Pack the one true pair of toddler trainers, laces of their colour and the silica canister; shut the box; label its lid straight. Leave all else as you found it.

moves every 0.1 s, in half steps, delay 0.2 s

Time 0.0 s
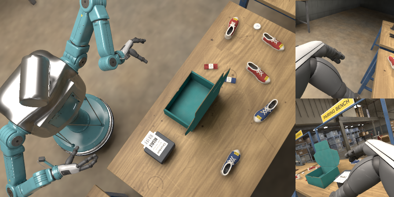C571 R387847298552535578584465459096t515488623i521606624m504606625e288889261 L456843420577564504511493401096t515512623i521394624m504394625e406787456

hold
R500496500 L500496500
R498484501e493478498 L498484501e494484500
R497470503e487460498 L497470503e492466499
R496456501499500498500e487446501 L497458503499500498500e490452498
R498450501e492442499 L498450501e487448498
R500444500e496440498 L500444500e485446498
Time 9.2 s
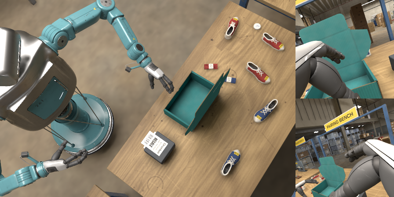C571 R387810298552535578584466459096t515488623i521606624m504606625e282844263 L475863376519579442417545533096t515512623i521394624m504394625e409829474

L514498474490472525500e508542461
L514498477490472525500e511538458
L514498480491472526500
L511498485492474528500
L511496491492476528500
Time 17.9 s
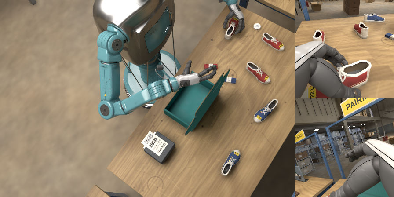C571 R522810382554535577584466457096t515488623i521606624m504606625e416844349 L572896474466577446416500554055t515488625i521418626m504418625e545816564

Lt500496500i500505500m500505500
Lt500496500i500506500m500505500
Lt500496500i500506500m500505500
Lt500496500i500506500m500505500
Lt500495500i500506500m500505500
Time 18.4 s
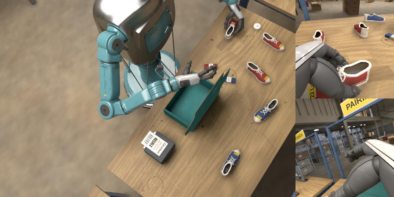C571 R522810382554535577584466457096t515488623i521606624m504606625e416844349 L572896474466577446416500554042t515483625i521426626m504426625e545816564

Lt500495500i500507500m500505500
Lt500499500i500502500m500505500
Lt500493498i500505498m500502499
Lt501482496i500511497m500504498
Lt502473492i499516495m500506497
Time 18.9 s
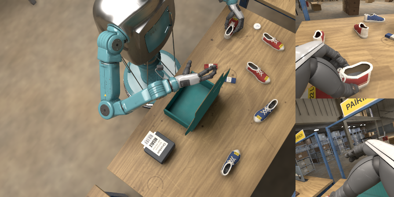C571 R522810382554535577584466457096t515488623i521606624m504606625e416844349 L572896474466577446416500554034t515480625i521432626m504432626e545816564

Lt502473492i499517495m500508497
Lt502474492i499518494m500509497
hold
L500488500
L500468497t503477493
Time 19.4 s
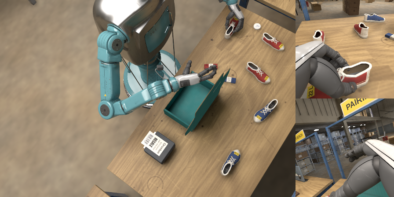C571 R522810382554535577584466457096t515488623i521606624m504606625e416844349 L572896474466577446416500554026t515475623i521434625m504433625e544816564

L499456496
L496466490500500497500
L494484487e509488498
L494492484502498496500e509492495
L494492481e509498492
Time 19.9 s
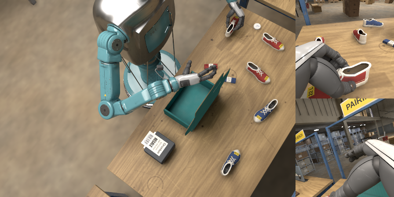C571 R522810382554535577584466457096t515488623i521606624m504606625e416844349 L572889472467577445416502554023t514473623i521435625m504434625e545810565

L493494483502498496500e509498495
L491496484
L494494484500500497500
L491494484500500497500
L493494483500500494500
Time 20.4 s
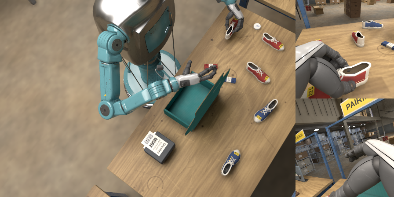C571 R522810382554535577584466457096t515488623i521606624m504606625e416844349 L570887468470578445415504552022t514472623i521436625m504435624e547810563

L494494484t504480494m500507497
L494494484500498497500
L480490465500500497500
L459484432500504497500
L444478411500506500500
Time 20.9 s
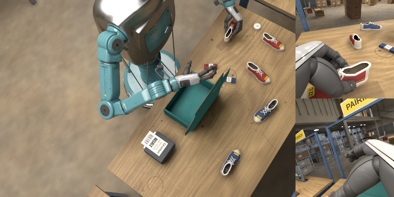C571 R522810382554535577584466457096t515488623i521606624m504606625e416844349 L567886462473579445415507552022t515472623i521436625m504435624e549811561

L441474408498508501500
L441470411497510503500
L441468411495510504500
L441464411493510504500
L444462411491510502500e534518420
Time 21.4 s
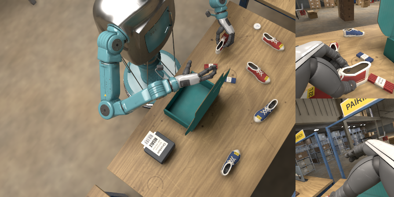C571 R522810382554535577584466457096t515488623i521606624m504606625e416844349 L552879438468578446419506558022t515472623i521436625m504435624e559819546

L445460413493510504500
L446462411493508504500
L445464410493504504500
L445466410493502504500e515518396
L444472408495502504500
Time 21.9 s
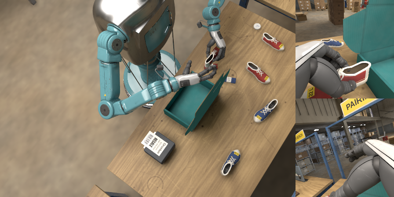C571 R522810382554535577584466457096t515488623i521606624m504606625e416844349 L537869415461573444423508563022t515472623i521436625m504435624e566824523

L442478407498500504500
L440486407501498504500e485518383
L437500409504496505500e474516379
L432512413507494502500e463518381
L430526420511494501500e450520385
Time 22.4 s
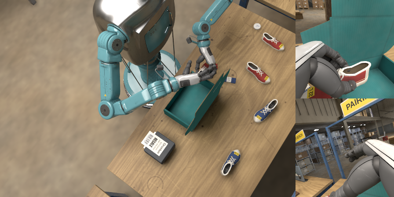C571 R522810382554535577584466457096t515488623i521606624m504606625e416844349 L521864390458571443422505563022t515472623i521436625m504435624e564829492

L438528435511494498500e450516403
L452526451510494496500e455512428
L471518473506496498500e470508457
hold
hold
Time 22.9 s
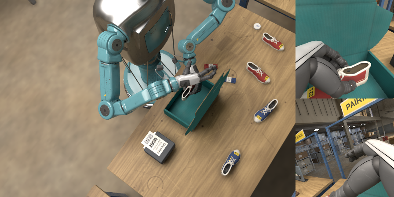C571 R522810382554535577584466457096t515488623i521606624m504606625e416844349 L507871375462576448419500559022t515472623i521436625m504435624e553832469

hold
L500504500
L504524507
L509548516
L509568513
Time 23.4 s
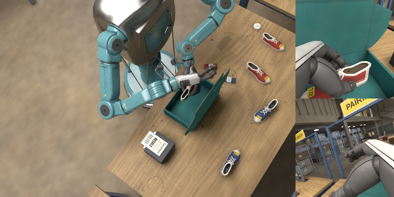C571 R522810382554535577584466457096t515488623i521606624m504606625e416844349 L507873375462576448419500559022t515472623i521436625m504435624e553834470

L502576506e488534513
L498572501
L500560500
L500544500
L500530500
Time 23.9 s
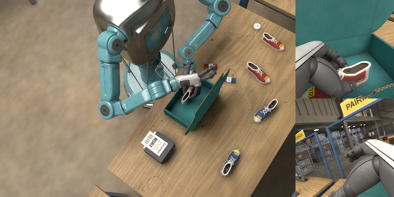C571 R522810382554535577584466457096t515488623i521606624m504606625e416844349 L508891377462576448419500559022t515472623i521436625m504435624e549843474

L500516500
hold
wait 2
L500500500t501490498i500508498m500503499
Lt500499500i500501500m500501500
Lt500501500i500499500m500499500
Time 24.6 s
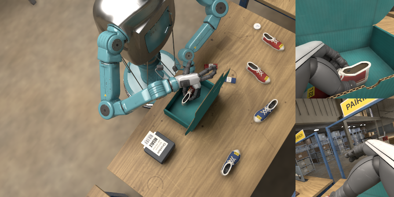C571 R522810382554535577584466457096t515488623i521606624m504606625e416844349 L508895377462576448419500559022t515472623i521436625m504435624e548845475

Lt500501500i500498500m500498500
Lt500501500i500498500m500498500
Lt500501500i500498500m500497500
L500500500500502500500t500505500i500493500m500493500
Lt501506500i500493500
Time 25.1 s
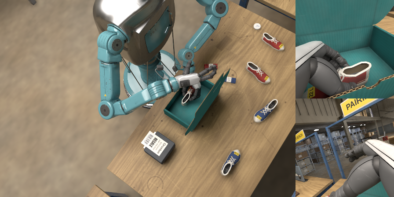C571 R522810382554535577584466457096t515488623i521606624m504606625e416844349 L508895377462576448419500559030t515476624i521432625m504432625e548845475

Li500495500
hold
L500486500
L500464500t499501500e513478494
L500436500t499500501e521464490
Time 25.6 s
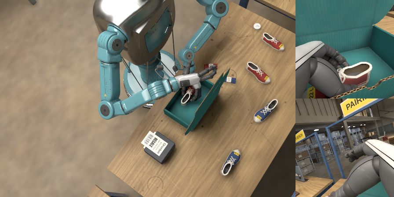C571 R522810382554535577584466457096t515488623i521606624m504606625e416844349 L508894377461576448420500560041t516482624i521425625m504426625e548845475

L501416502e523454490
L509410513503492500500e524456497
L525418534503480500500t500499500e525466510
L540434552503472500500e525478523
L548448561503466500500e524486530
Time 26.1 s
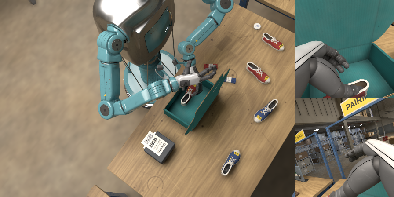C571 R522810382554535577584466457096t515488623i521606624m504606625e416844349 L510874380465577447416500554041t515482625i521425625m504426625e554835474

L551460564503464500500e521490530
L554464565503462500500e518492530
L557468562503462500500e515494527
L557474556504462502500e513494524
L561484548504462502500e510496521
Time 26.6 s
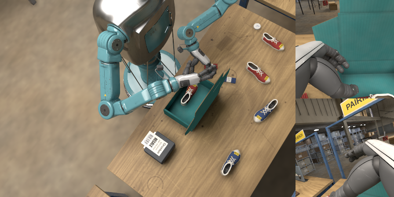C571 R522810382554535577584466457096t515488623i521606624m504606625e416844349 L525863396483578440403498525041t515481625i521425625m504426625e560832482

L565492541504462499500e507498520
L568500536504462499500e506500519
L572506530503462500500e505502517
L575516522503462500500e503504516
L578524517504462502500
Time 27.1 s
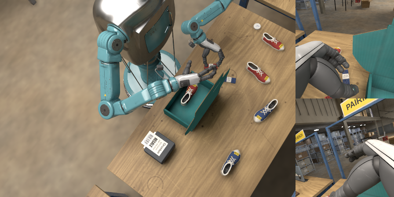C571 R522810382554535577584466457096t515488623i521606624m504606625e416844349 L543861407504580440400497491041t515481625i521425625m504426625e562831488

L581528511506462500500
L582534508504462499500
L583534504502462499500
L583536504503464500500e496506493
L582536505503464500500e495502486
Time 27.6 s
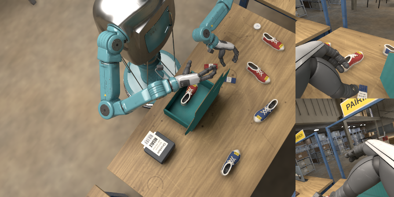C571 R522810382554535577584466457096t515488623i521606624m504606625e416844349 L565869410523582447410498457041t515481625i521425625m504426625e561834489

L583536504503462500500e491504481
L583536504503464500500e489506475
L582534503504464499500e486504469
L572530503503468500500e487502467
L555522502502476499500
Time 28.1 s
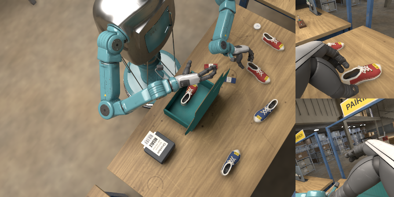C571 R522810382554535577584466457096t515488623i521606624m504606625e416844349 L588878412538584461429499429041t515481625i521425625m504426625e559835484

L534514502502486499500
hold
L503500500500498500500
hold
hold
